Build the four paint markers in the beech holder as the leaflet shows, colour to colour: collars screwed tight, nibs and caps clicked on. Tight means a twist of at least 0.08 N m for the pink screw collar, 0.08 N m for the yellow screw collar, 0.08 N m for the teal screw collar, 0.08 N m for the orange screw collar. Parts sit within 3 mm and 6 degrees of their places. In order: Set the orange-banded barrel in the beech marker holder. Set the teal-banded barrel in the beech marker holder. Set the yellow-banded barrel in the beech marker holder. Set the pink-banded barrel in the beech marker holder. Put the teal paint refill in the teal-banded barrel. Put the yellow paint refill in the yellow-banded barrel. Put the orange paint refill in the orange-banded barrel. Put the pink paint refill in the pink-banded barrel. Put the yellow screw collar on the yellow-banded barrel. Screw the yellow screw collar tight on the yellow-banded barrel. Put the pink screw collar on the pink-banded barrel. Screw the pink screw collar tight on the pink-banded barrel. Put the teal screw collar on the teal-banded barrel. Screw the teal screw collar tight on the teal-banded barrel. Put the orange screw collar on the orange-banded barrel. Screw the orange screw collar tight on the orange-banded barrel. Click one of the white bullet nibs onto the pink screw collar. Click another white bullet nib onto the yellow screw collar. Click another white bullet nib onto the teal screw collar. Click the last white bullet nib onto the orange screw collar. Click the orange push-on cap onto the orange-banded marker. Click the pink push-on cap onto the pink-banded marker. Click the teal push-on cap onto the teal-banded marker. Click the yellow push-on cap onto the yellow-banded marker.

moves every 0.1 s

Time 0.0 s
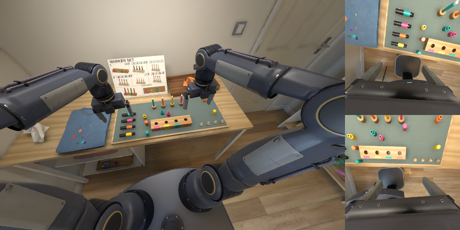C552 R531604344500600500596500527110e570534277 L437610330500600500596500527110e421534256

R500499499 L500499499
R500497499 L500497499
R500490499e500491500 L500490499e500491500
R500481499e500482500 L500482499e500482500
R500474499e500477500 L500474499e500476500
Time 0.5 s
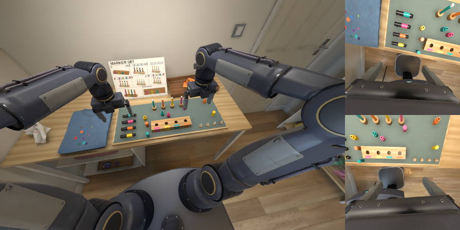C552 R531603344500600500596500527110e570535276 L437610330500600500596500527110e421535255

R500475499e500478500 L500474498e500478500
R500476499e500479500 L500475499e500478500
R500477498e500479500 L500478499e500479500
R501480499e500479500 L500481499e500479501
R500486499e500480501 L500486499e500480502
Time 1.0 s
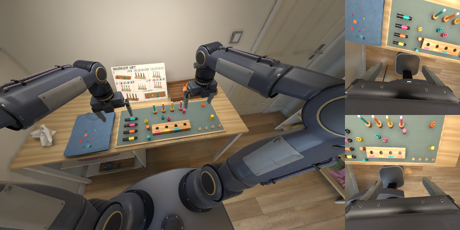C552 R531602344500600500596500527110e570534276 L437609330500600500596500527110e421534255

hold
hold
hold
hold
hold
B501497498
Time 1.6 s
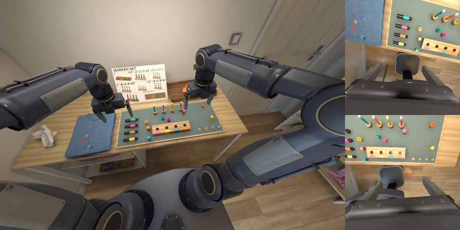C552 R531604344500600500596500527110e570534277 L437610330500600500596500527110e421534256

B504487489
B508472476
B511460465
B513455462
B511462468
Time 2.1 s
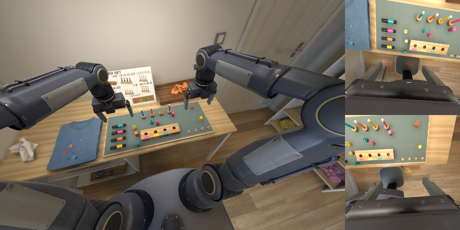C552 R531604344500600500596500527110e569534276 L437610330500600500596500527110e420534255

B507476479
hold
hold
hold
hold
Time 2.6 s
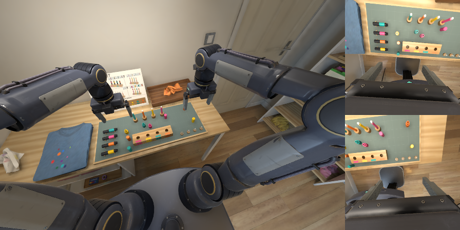C552 R531604344500600500596500527110e570534277 L437610330500600500596500527110e421534256

hold
hold
hold
hold
R500505503500500500460 L496507499500499500460
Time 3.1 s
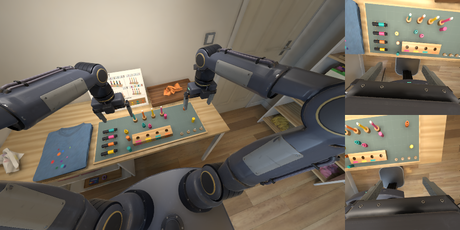C552 R531604344500600500596500527110e570534277 L437610330500600500596500527110e421534256

R501512508500500500460 L492516500501496501460
R502523516500500500460 L485528501502488504460
R504532523500500500460 L480536501504478507460
R504540528500500500460 L478539500506471510460
R504543531501499500461 L479538500506468511464
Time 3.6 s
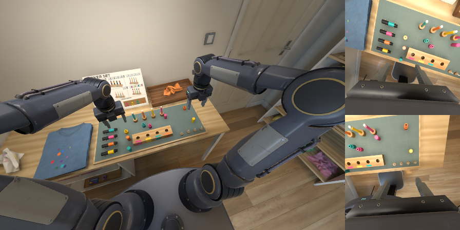C552 R532617353500600499596500527070e567536288 L429625331490599503584506553061e421535259

R504544532 L480535500506467511500
R504544532 L479536499507466512500
R504538527 L479535499507466512500
R503530521 L479535498507466511500
R502520515 L479535498507465511500
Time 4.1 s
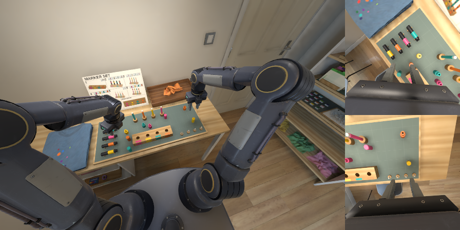C552 R534638368500600500596500528040e564543306 L418645331468595501537511592040e429537271

R501512509 L480535498506466511500
L480536498506466512500
R500501500 L479536497506468511500
L479538496506475509500
L480536497504483506500
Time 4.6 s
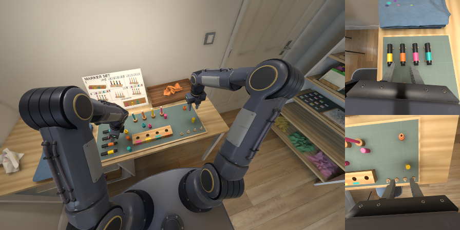C552 R534642371500600500596500528040e564544309 L407664330453588488479502598040e440549292

L486527497502492503500
L491518498
L496507498
hold
hold
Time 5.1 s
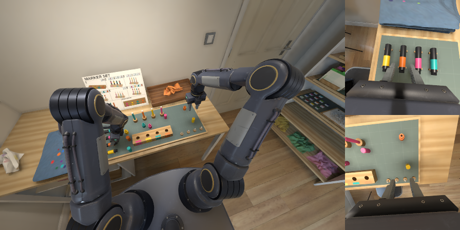C552 R534642371500600500596500528040e564544309 L403673329452587486472500596040e442555298

L500500499
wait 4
L500499499
R500498498
hold
L500499499
hold
hold
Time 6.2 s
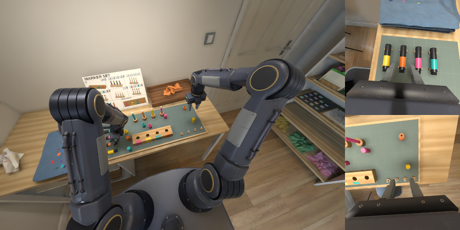C552 R534642371500600500596500528040e564544309 L403673329452587486472500596040e442554298

L496505498
L492512497500499499500
L489518496
L488520496
L491515496
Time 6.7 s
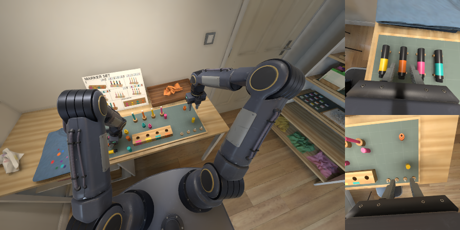C552 R534642371500600500596500528040e564544309 L399679328453587485472501596040e440559302

L494510497501500500477
L497505498
L498502499
hold
hold
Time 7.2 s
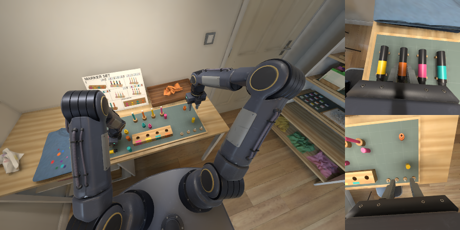C552 R534642371500600500596500528040e564544309 L397682328453587486472500596021e439561304

hold
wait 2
L500491499
L501482499
L506470500501500499500e493478480
L515464502502500496500
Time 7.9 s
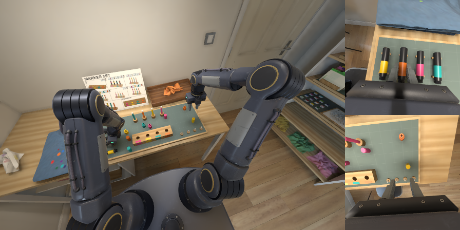C552 R534642371500600500596500528040e564544309 L397678328453587486471500596021e438556299

L532463506506498487500
L548469509509496478500
L559476512513495472500
L564482515515495468500
L568484516516495466500
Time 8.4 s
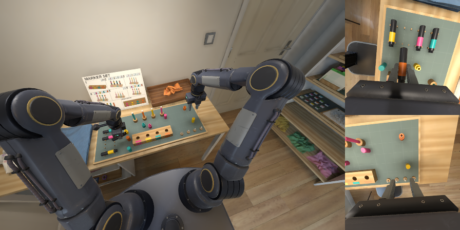C552 R534642371500600500596500528040e564544309 L419662333484599499466495594021e427543281

L569484517515495466500
L569484517515494466500
L570483518516494465500
L567484517516494466500e449526500
L564485516516495467500e440543508
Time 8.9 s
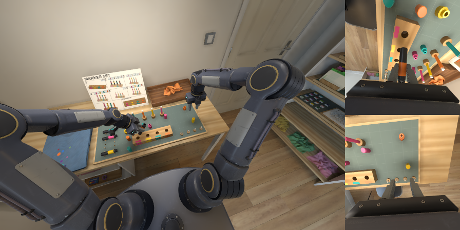C552 R534642371500600500596500528040e564544309 L458653342545585529453495588021e409547276

L563487516515495468500
L561490515514495470500
L553499513511495477500
L543510511507497486500
L530516507
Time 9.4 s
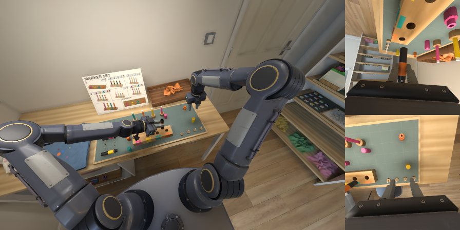C552 R534641371500600500596500528040e564544309 L487651350572551547445500584021e386582289

L515516502501499498500
L505511499
hold
hold
hold
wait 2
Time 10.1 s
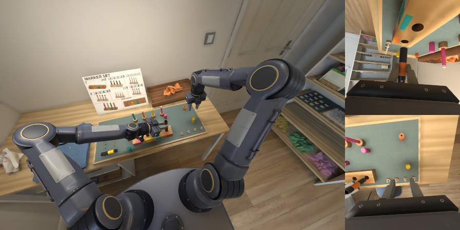C552 R534641371500600500596500528040e564544309 L491656350572549548445500583021e386589293

hold
L500504500
L500508500
L500509500
L500508500
L500507499
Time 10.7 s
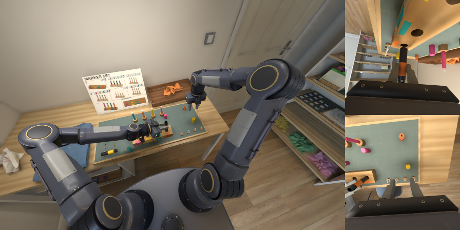C552 R534641371500600500596500528040e564544309 L491659351572549548445500583021e386593294

L500506499
L500505499
L500505499
L500503499
hold
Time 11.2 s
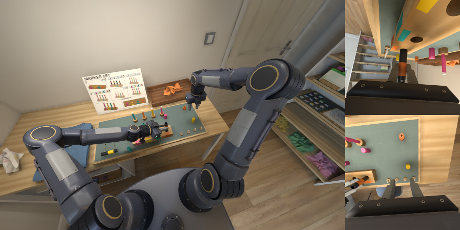C552 R534641371500600500596500528040e564544309 L491662351572549548445500583021e386597295

hold
L500504499
L500508498
L500511499
L500510499
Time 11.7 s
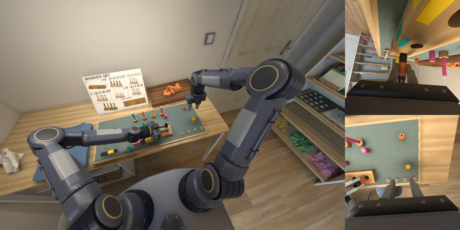C552 R534641371500600500596500528040e564544309 L491666351572549548445500583021e385600295

L500509499
L500507499500500500519
hold
hold
hold
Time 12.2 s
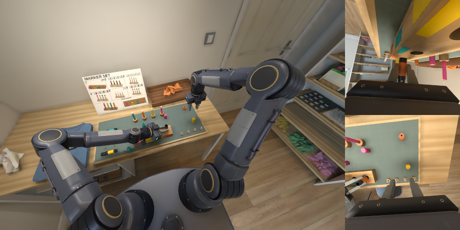C552 R534641371500600500596500528040e564544309 L491669351573549548445500583026e385603296

hold
hold
hold
hold
L495493496
L489486493
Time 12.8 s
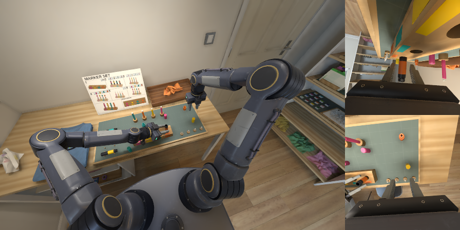C552 R534641371500600500596500528040e564544309 L490667350572549548445500583040e384602295

L482479490500500501500
L476478489499501502500
L463487494496502509500
L451499499492503517500
L447507503488504524500e551416496
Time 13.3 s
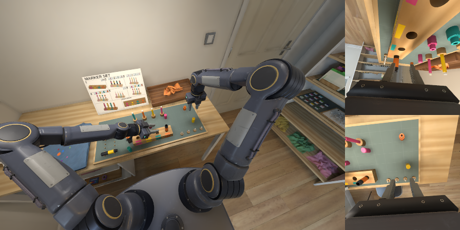C552 R534641371500600500596500528040e564544309 L472662347564564542447498585040e386577285

L447511505486505529500e566426504
L443511506485505533500e574442509
L439511505484505535500e572461513
L437509505484506535500
L435508505484506536500
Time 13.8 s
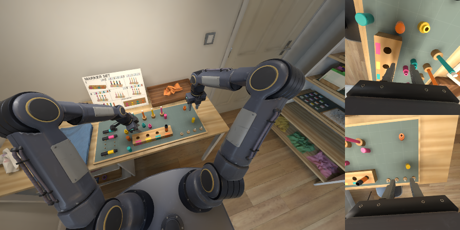C552 R534642371500600500596500528040e564544309 L442668350520597515459495591040e418552289

L434506505484506536500
L434503506484506536500
L434501507484506535500
L434500507485505534500
L440502507489504527500
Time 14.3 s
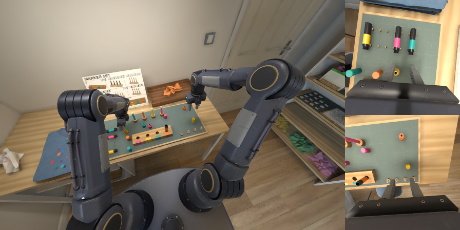C552 R534642371500600500596500528040e564544309 L408669354462592489470499595040e439559303

L449505507494503517500
L463508504497502508500e492520513
L478509502499501503500
L490506500
hold
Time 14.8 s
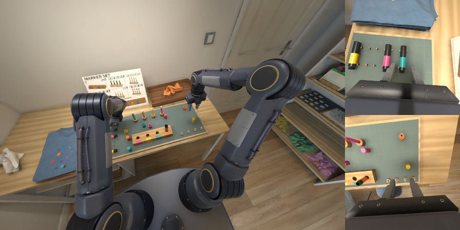C552 R534641370500600500596500528040e564544308 L395673356452587486472500596040e439568308

hold
L497505499
L493512498
L490518497
L489520496
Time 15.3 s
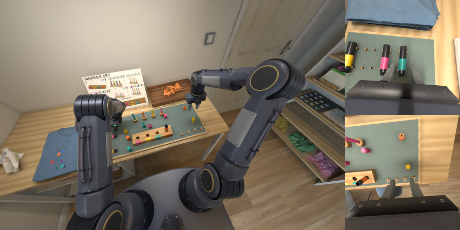C552 R534641371500600500596500528040e564544309 L392678355452587486472500596040e438570310

L491516496
L494510497500500500477
L497505498
L498502499
hold
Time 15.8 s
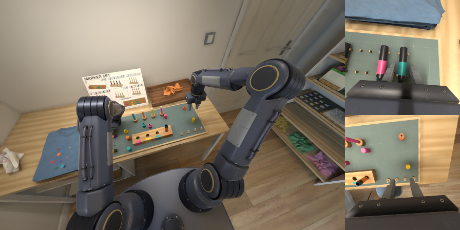C552 R534641371500600500596500528040e564544309 L390682354452587486472500596040e436574312

hold
hold
hold
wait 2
L500491499
L501482499
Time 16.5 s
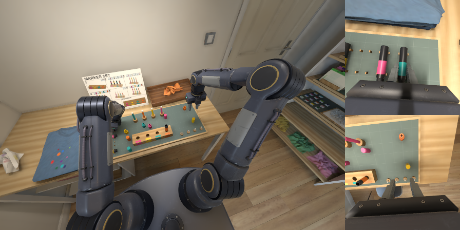C552 R534641370500600500596500528040e564544308 L390681354452587486472500596021e436573311

L505470498501500498500
L512464497502499495500
L529464496506498487500
L545469494510496478500
L555476493513495471500
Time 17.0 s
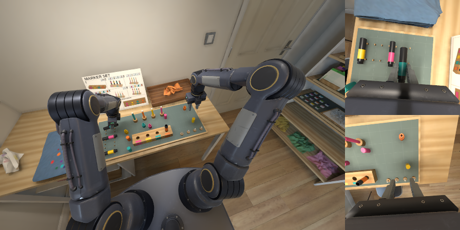C552 R534641370500600500596500528040e564544308 L398667353464593491470498595021e433558300

L558481494515494468500
L562483495515494466500
L563483495515495466500
L563483495516495467500e460495469
L564482495516494466500
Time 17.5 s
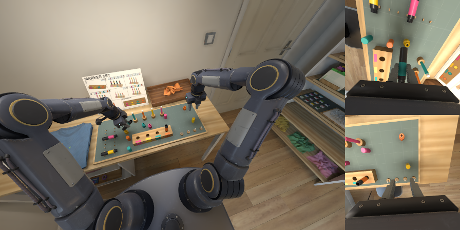C552 R534641371500600500596500528040e564544309 L432656351524595518457494590021e415547282

L562483495515495466500
L561484495515495466500
L559487494515495468500
L557491493514495471500
L550501493510495478500
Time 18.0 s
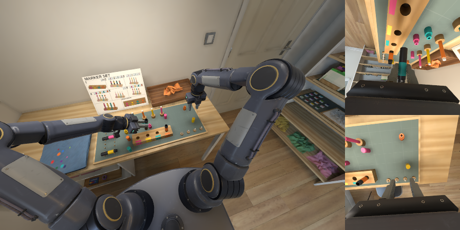C552 R534641371500600500596500528040e564544309 L464650348567561543447498585021e389562275

L539511494506497486500
L525515495
L513514497
L504509498501500500500
hold
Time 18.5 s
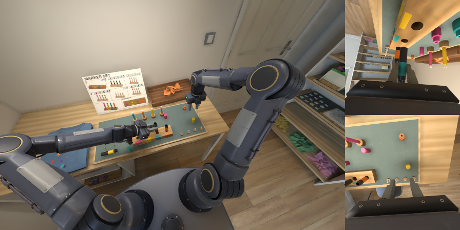C552 R534641371500600500596500528040e564544309 L475655346572550548445500584021e377586280

hold
hold
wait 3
L501504500
L501508500499500500500
L501509500
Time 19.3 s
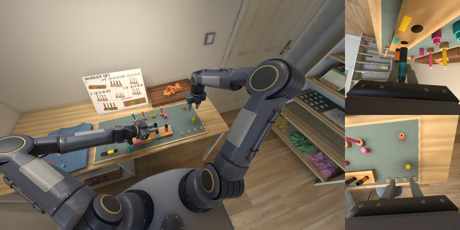C552 R534641371500600500596500528040e564544309 L475657346572550547445500584021e377588281

L501508499
L500507499
L499506499
L500506499
L500506499
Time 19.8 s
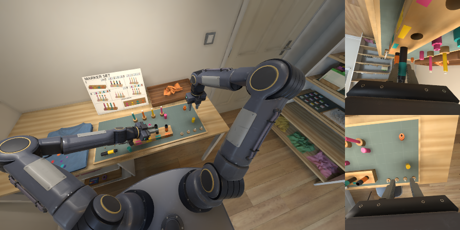C552 R534641371500600500596500528040e564544309 L476661346572550547445501584021e376592282

hold
hold
hold
hold
L501500499
hold
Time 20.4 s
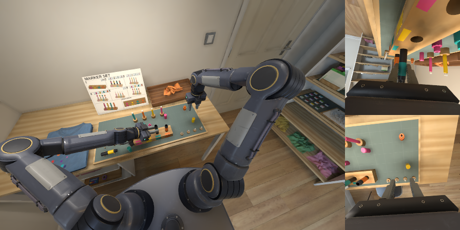C552 R534641371500600500596500528040e564544309 L476662346572550547445501584021e376593282

L501499499
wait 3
L500504499
L500509499
L500511499
L500511499
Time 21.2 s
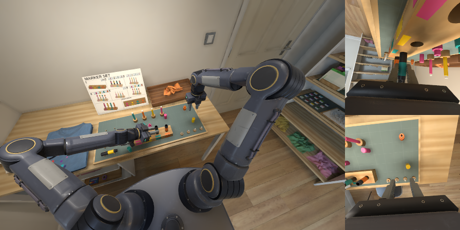C552 R534641371500600500596500528040e564544309 L476665346572550547445501584021e376597282

L500509499
L500506499500500500519
L500503499
hold
hold
